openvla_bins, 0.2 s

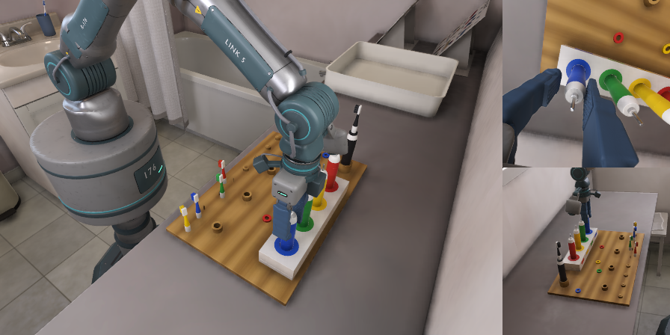R 86 103 622, 1 74 67, 56 -56 61, 38. Camera 616, 0 -76 -65

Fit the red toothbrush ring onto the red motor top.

129 125 127 128 128 128 107
